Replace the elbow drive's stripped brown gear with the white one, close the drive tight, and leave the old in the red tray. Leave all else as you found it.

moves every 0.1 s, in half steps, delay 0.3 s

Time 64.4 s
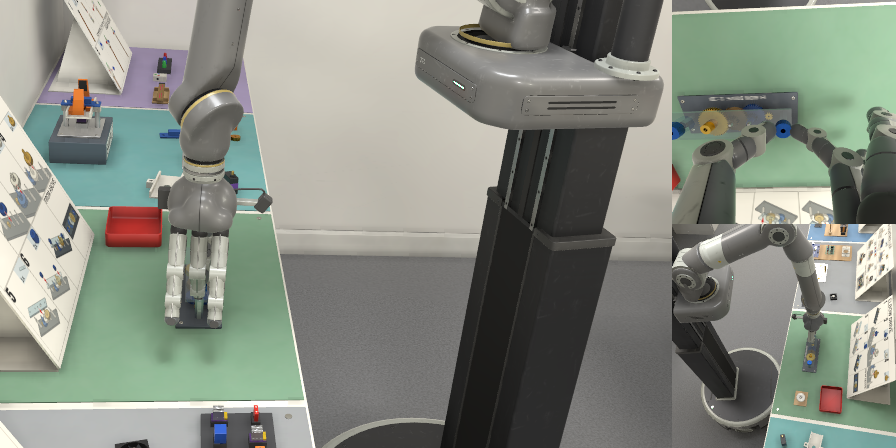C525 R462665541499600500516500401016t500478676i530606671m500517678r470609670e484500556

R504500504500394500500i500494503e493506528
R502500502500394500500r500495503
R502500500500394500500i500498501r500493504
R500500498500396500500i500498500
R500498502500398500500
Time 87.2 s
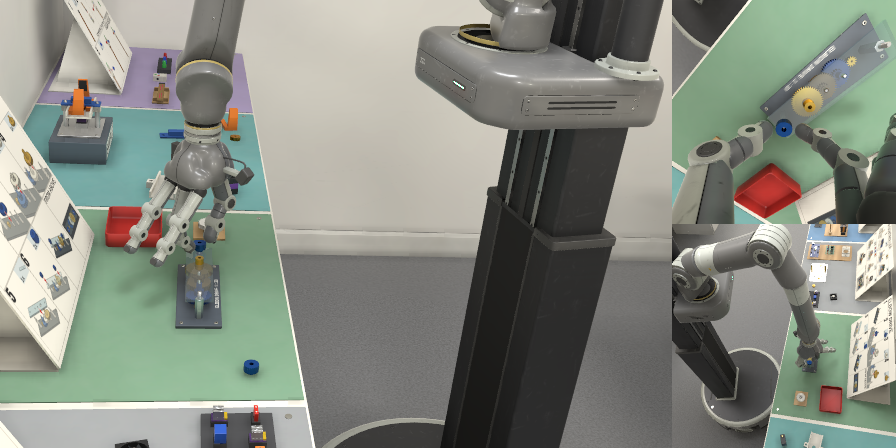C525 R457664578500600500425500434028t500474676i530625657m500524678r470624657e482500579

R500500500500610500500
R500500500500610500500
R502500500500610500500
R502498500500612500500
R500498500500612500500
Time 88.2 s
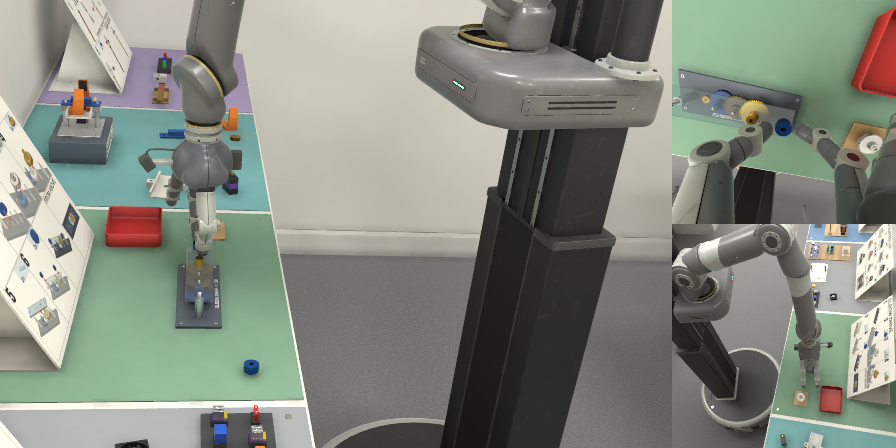C525 R457664579500600499480501598028t500474676i530625657m500524678r470625657e482500565

R500500500500610500500
R500502498502610500500
R500502498502608500500t500501500m500499500
R500504500500604500500t500503499m500496499r500499501
R500504502500602500500t500507498i500497503m500490497r500496504
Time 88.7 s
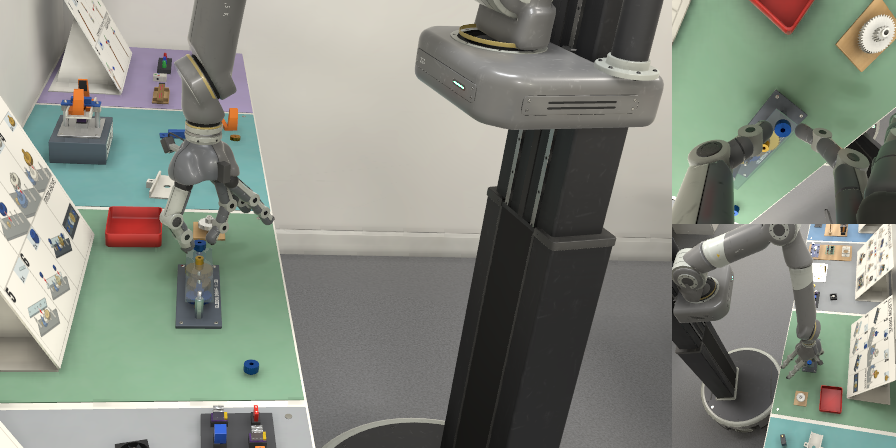C525 R457665578500600499578500562028t500474676i530625657m500524678r470625657e483505550

R500504500502594500500t500505500i500500499m500495500r500501500
R500500498502574500500i500500499m500497501r500501499
R502500498500548500500t500501500i500501499m500499500r500501499
R502500500500518500500t500504498i500497503m500492497r500498502
R502500502500488500500t500509496i500495505m500486494r500495504
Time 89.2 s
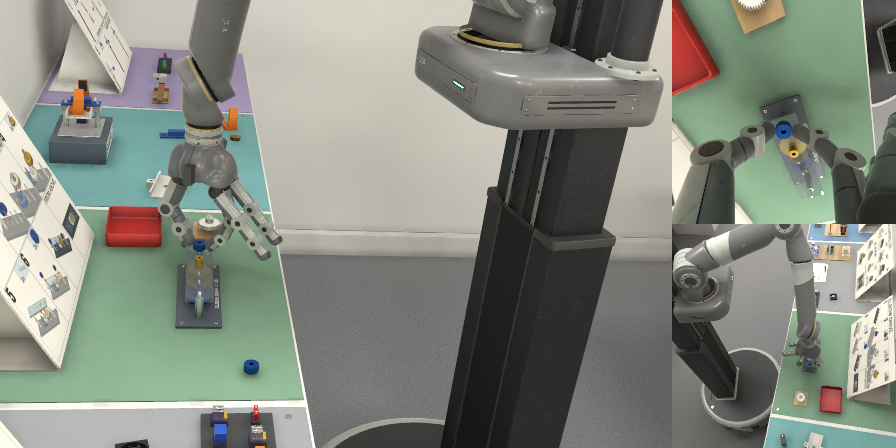C525 R457665578500600500594500467019t500477675i530623659m500519677r470623658e486512536

R502500500500462500500t500510496i500493506m500485494r500492506
R502500502500438500500t500512496i500492506m500485494r500491507
R502500502500416500500i500492506r500492506
R502498502500402500500i500492506r500492505
R502498502500398500500i500492505r500493505
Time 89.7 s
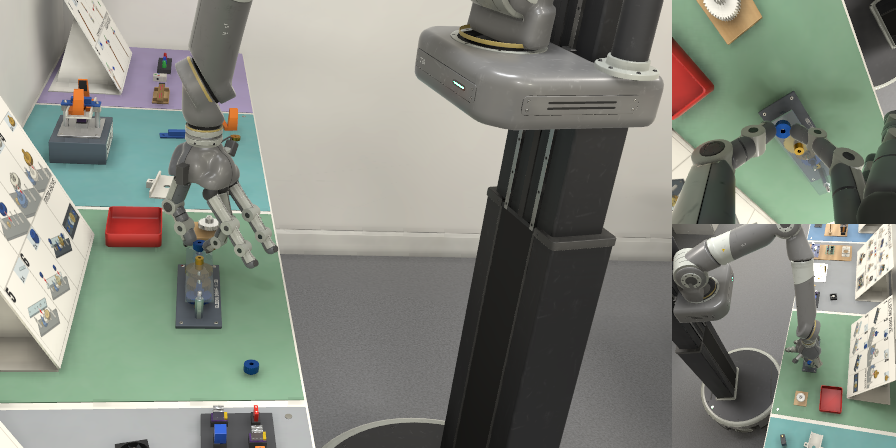C525 R457665578500600500592500460016t500478675i530620661m500517677r470618663e486512535

R502500504500398500500i500492505r500494504
R500500504500394500500i500492505r500494504
R500498504500390500500t500511496i500492505r500498501
R500500504500388500500e490480564
R500500502500388500500r500500499
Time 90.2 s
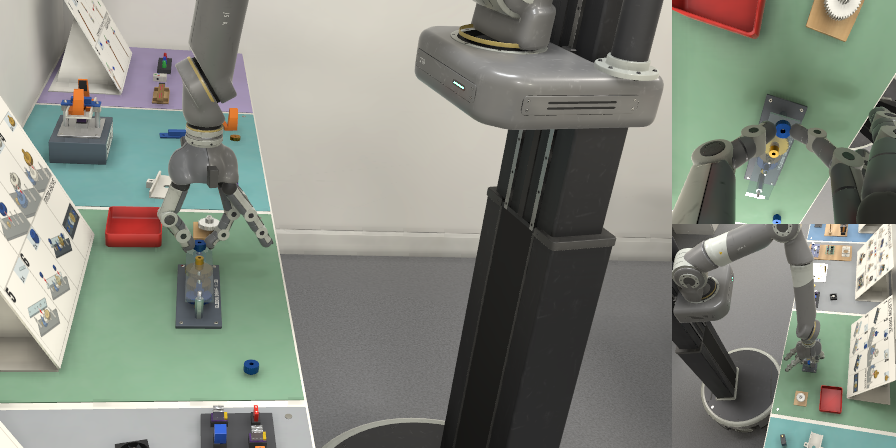C525 R457665578500600500587500548016t500478675i530607670m500517677r470607671e484507545

R498498502500388500500r500498501
R498498502500388500500r500497502
R498500502500388500500r500495503
R498500502500388498500r500497501
R498498500500388498500
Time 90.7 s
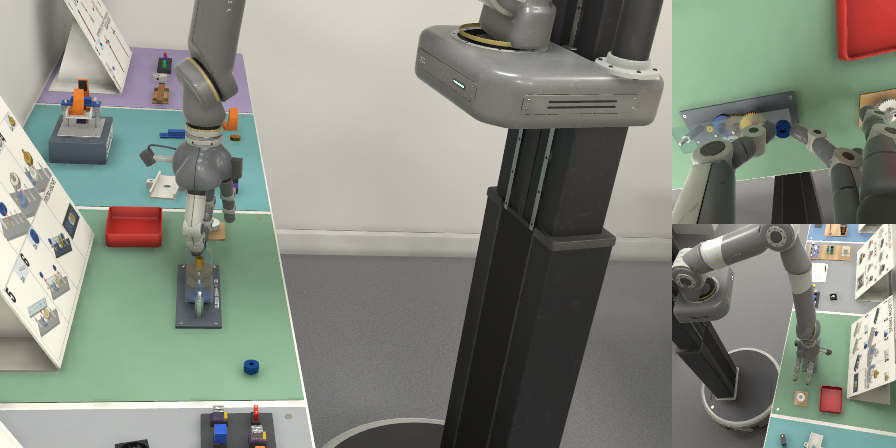C525 R457665578500600500486500599016t500478675i530600675m500517677r470603673e482501564

R498500500500388500500
R498500500498388500500r500497501
R498498500500388500500r500495502
R500500500500388500500
R500500498500390500500
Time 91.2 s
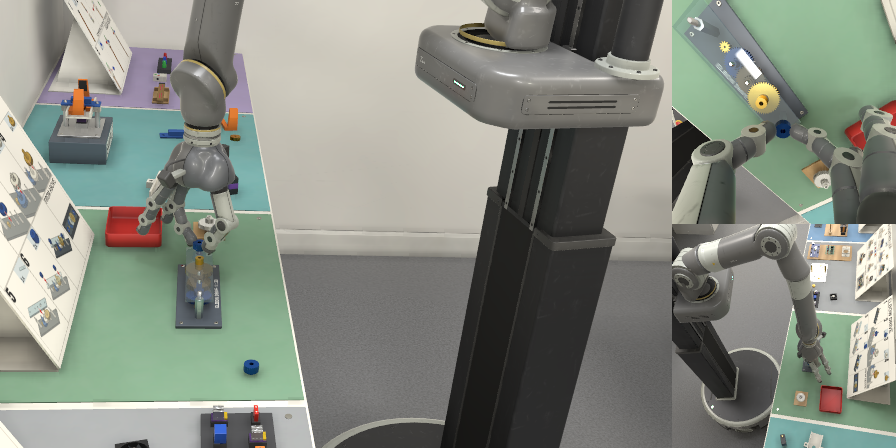C525 R457665578500600500406500533016t500478675i530600675m500517677r470600674e481501573

R500500498500390500500
R500498498500390500500
R502498498500388500500
R502500500500388500500
R502500500500390500500
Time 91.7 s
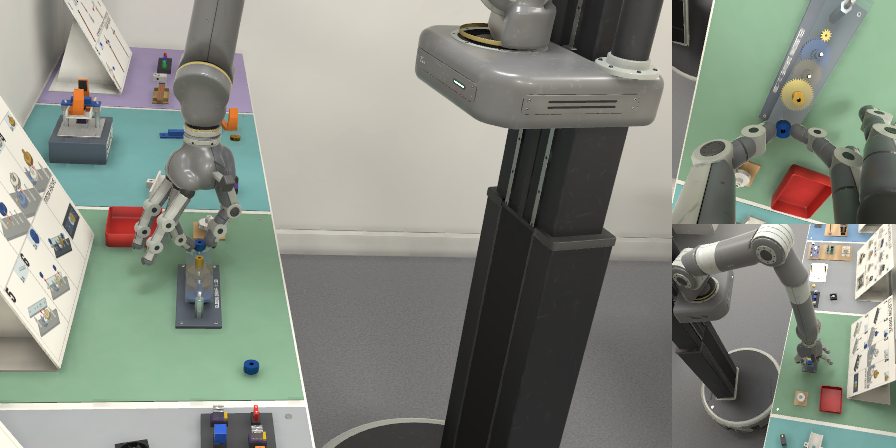C525 R457665578500600500421500439016t500478675i530600675m500517677r470595676e481500578

R502500500500390500500
R502500500500388500500
R502500500500388500500
R504500502500388500500
R504500502500388500500
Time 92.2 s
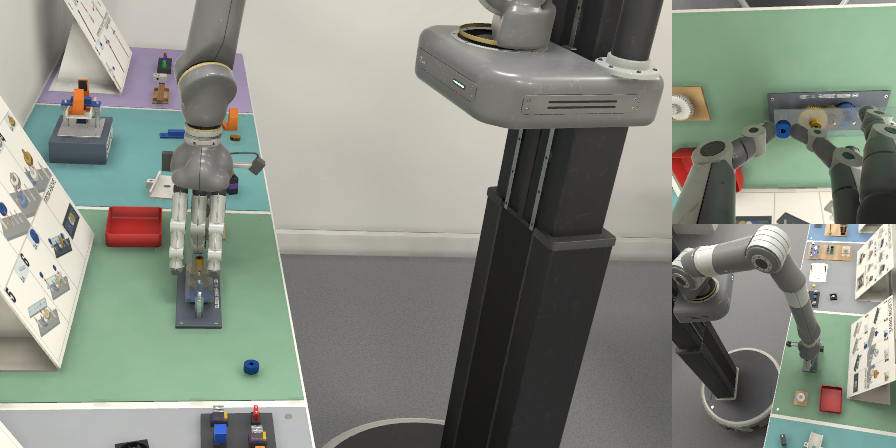C525 R457665578500600500518500402016t500478675i530600675m500517677r470595676e481501586

R502500502500390500500
R502498502500394500500t500509497m500489496
R502498502500414500500t500503499m500496499
R502500502500438500500t500499500m500501500
R502500502500468500500t500498500m500502500
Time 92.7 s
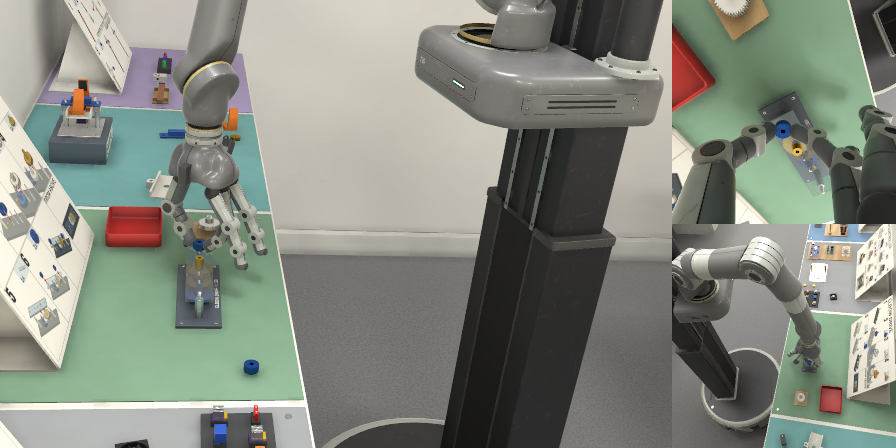C525 R457665578500600500598500482016t500478675i530600675m500517677r470595676e483503599

R502500502500492500500t500497500m500503500
hold
hold
R498498498500526500500
R496496498500554500500
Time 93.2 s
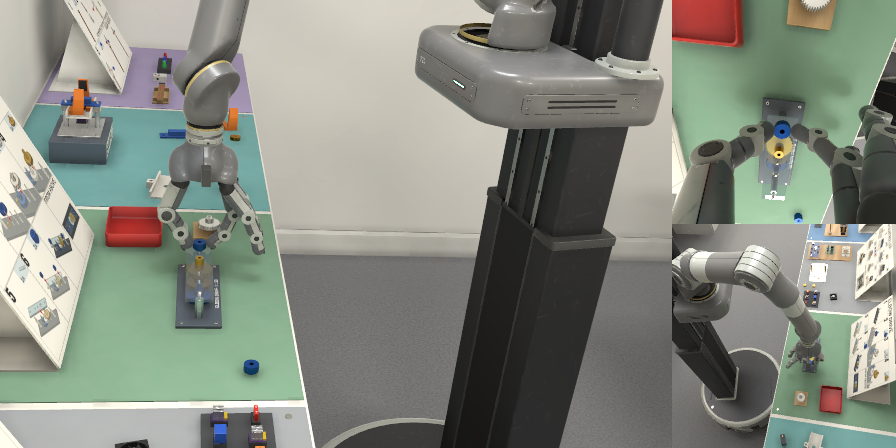C525 R458665579500600500598500521022t500475676i530600675m500520677r470595676e483503602

R498496498500580500500i500505497m500502500r500505497
R500498500500602500500i500514491r500516491
R500498500500612500500i500519487m500503500r500517491
R498500500500612500500t500499500i500518487r500521487
R500500500502612500500i500512490r500516489
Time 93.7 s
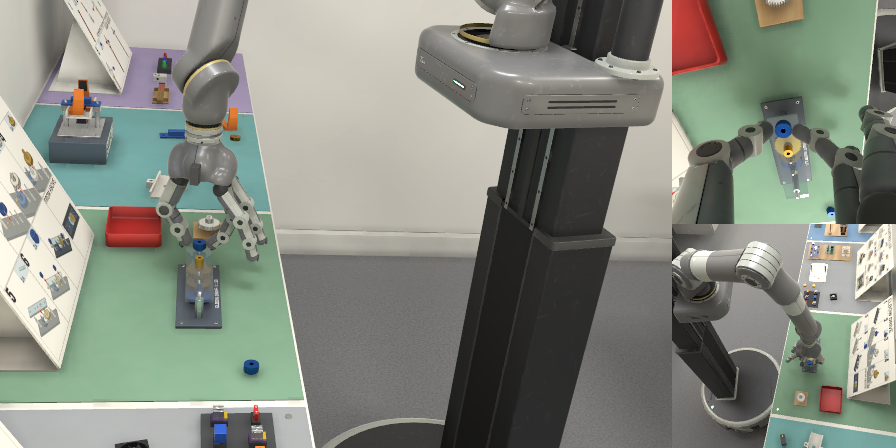C525 R457665578500600500596500473024t500474676i530602674m500522677r470597675e483502596

R500500500502612500500i500507494m500501501r500511491
R500500498500612500500i500504497r500506495
R500500500500612500500i500503498r500502498
R500500502500610500500r500504496
R498498500500610500500r500503497
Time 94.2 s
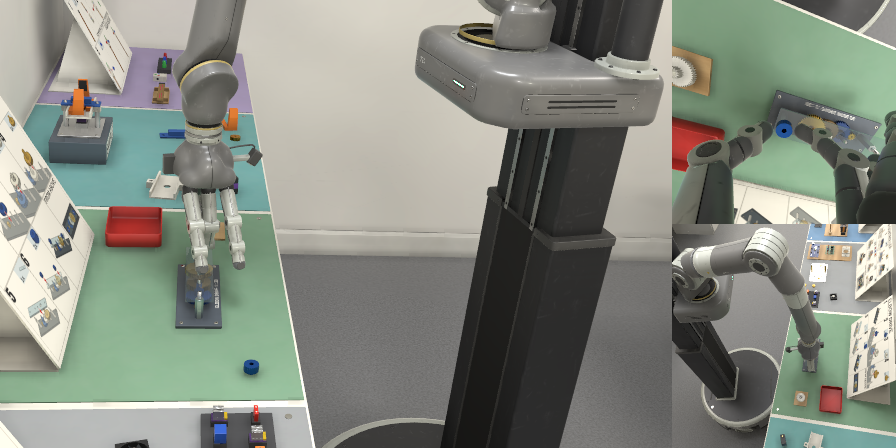C525 R457665578500600500519500402028t500473676i530622658m500524678r470622659e482500586

R500498500500612500500r500503497
R500500500500612500500r500504496
R500500500500612500500
R500500500500612500500
R500500500500610500500e501500472
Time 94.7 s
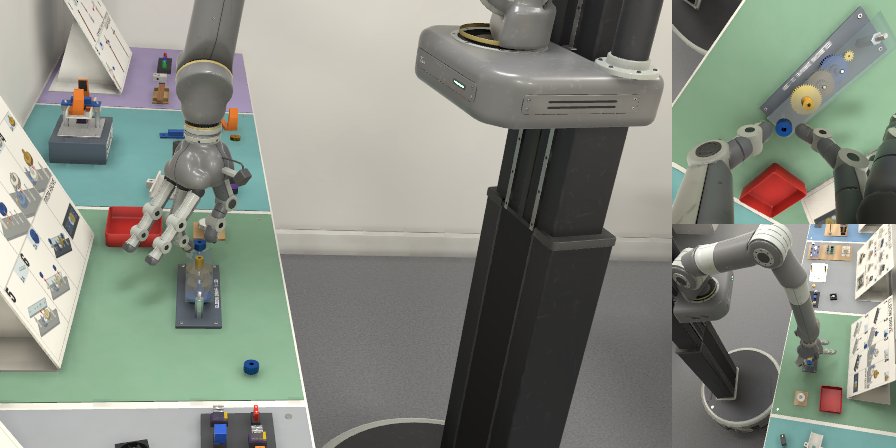C525 R457664578500600500428500431028t500473676i530625657m500525678r470622660e482500580

R502500500500610500500
R500500500500612500500
R500500500500612500500
R502498500500610500500
R502498500500610502500
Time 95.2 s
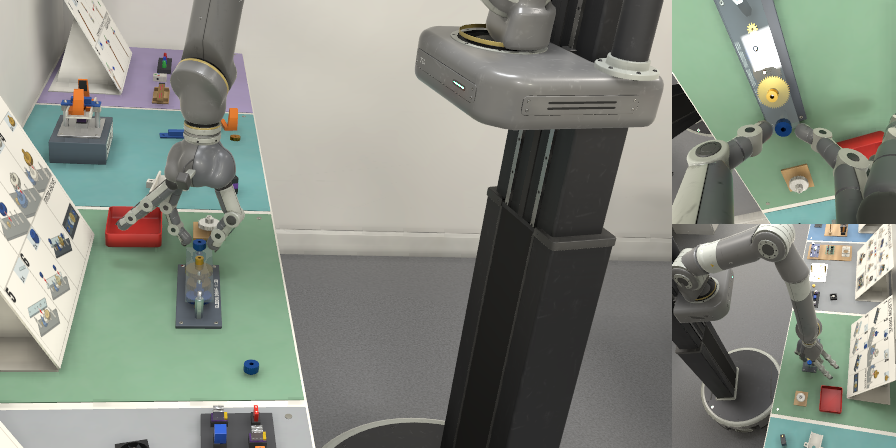C525 R457665578500600500406500533028t500473676i530625657m500525678r470622660e482500573

R500500500500610502500
R500500500500610500500e502510444
R500500500500612500500
R500502498502612500500
R500502500502610500500
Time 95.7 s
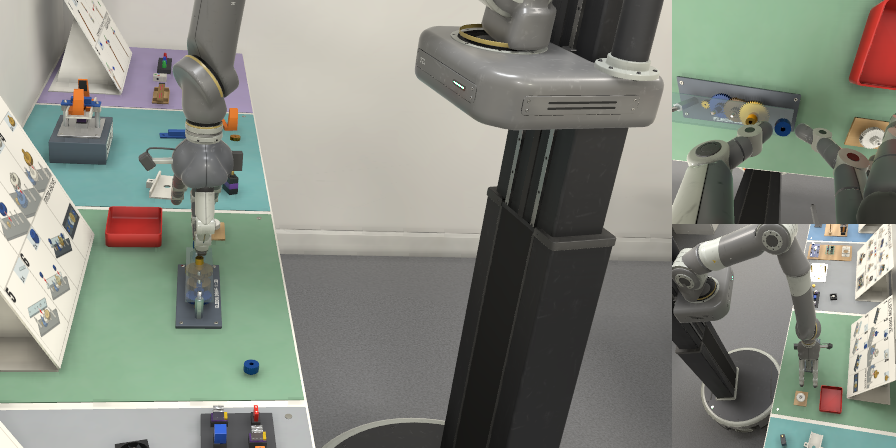C525 R457664579500600500486500599028t500473676i530625657m500525678r470622660e482501564

R500500500500610500500
R500500500500610500500
R502502500500606500500t500502500m500498500r500503497
R500504498502604500500t500503499i500499501m500494498r500502498
R500504500502602500500t500502500i500499500m500497500r500503497
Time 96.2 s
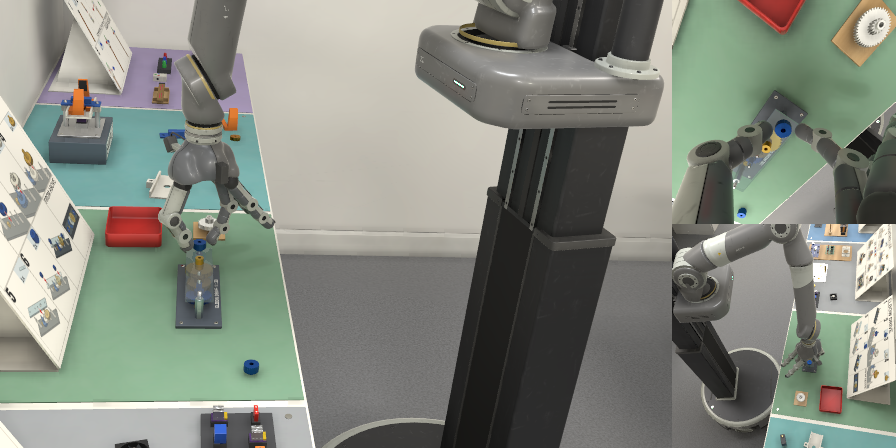C525 R457664578500600500588500548028t500473676i530625657m500525678r470622660e485507543

R500502500500588500500t500505500m500495500
R502502500500568500500i500501499
R502500500500538500500t500504500m500495500
R502500498500510500500t500501500m500498499
R502500500500480500500t500505498i500501499m500491497r500502498
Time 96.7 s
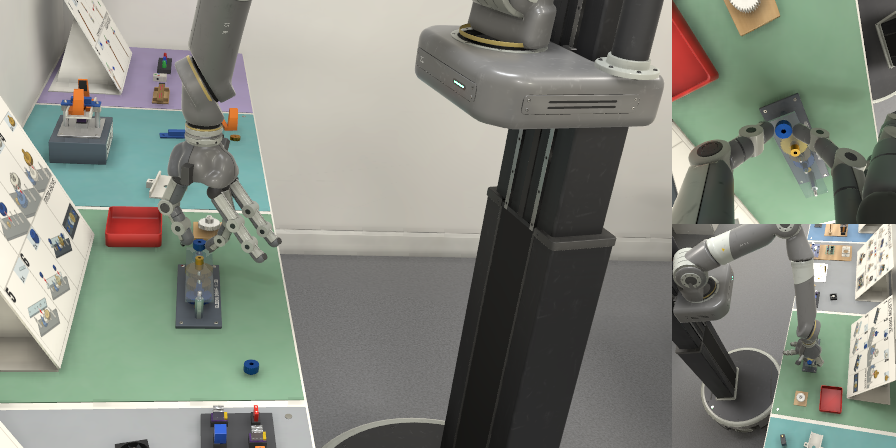C525 R457665578500600500593500463022t500476676i530621660m500521678r470621661e487513534

R502500500500456500500t500510496i500496503m500486494r500498502
R502500500500432500500t500512495i500492506m500483493r500494505
R500500502500410500500i500492506m500485494r500492506e491478538
R500500502500400500500t500512496i500495504m500484494r500492506
R502498502500398500500i500498501r500494504
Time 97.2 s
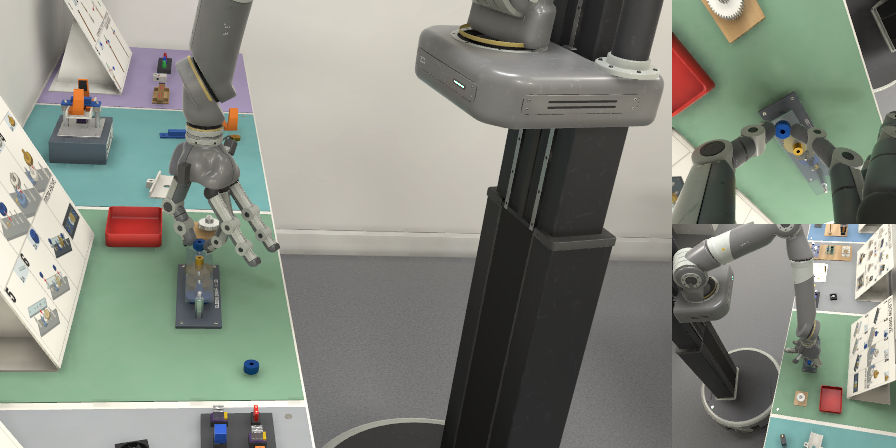C525 R457665578500600500595500469016t500477676i530618663m500517678r470619662e486512535

R502498502500396500500r500494504
R500500502500392500500i500499500r500495503
R500500502500388500500r500495503
R500500502500388500500
R500498502500388500500r500495502
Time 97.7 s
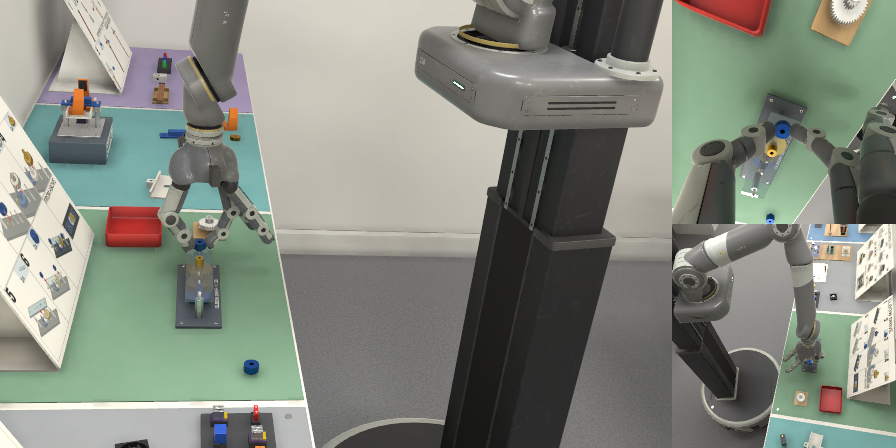C525 R457665578500600500584500554016t500478676i530606671m500517677r470609669e484507545

R500498502500388498500
R500500502500388498500r500496502
R498500502498388500500r500494503
R500498502498388500500
R500500500500390500500
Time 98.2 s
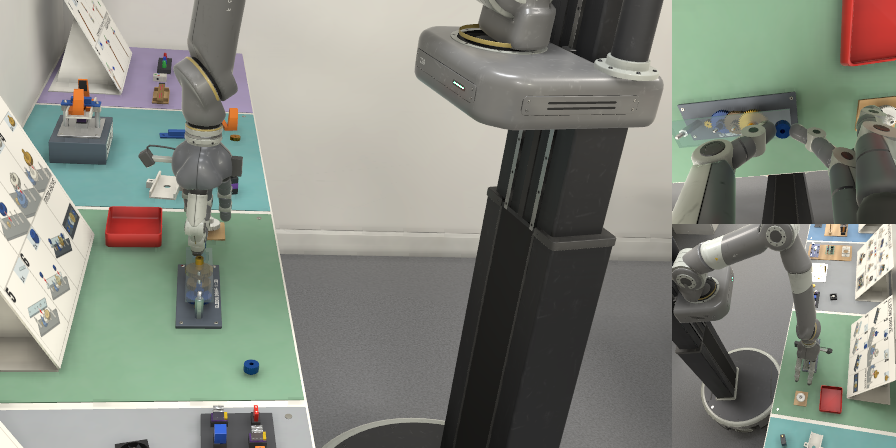C525 R457665579500600500491500600016t500478676i530602674m500517678r470602673e482502560

R500500500500388500500r500497501
R500498500500388500500
R500500500500388500500
R500500500500388498500
R500500500500390498500
